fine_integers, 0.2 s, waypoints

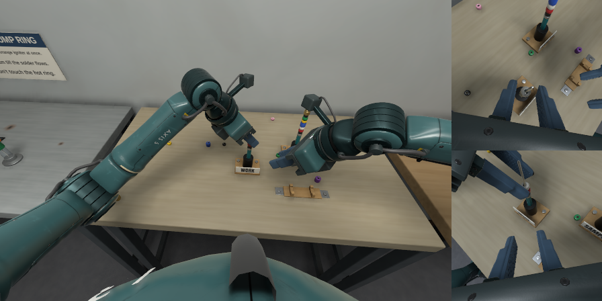R 440 -92 121, 37 50 -78, 79 -61 -1, 30. L 508 -20 121, 31 -49 -81, -85 -53 0, 30. Base. Head 5 45. Camera 110 7 473, 70 6 -71, 9 -100 0
43968,-9233,12123,-24322,-11893,-8461,3019,50812,-2001,12086,23949,-13287,7729,2959,0,0,0,907,7910

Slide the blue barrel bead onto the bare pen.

43960,-9212,12137,-24324,-11896,-8464,3019,49964,225,12416,23992,-13229,7732,2959,-10,-4,0,916,7909
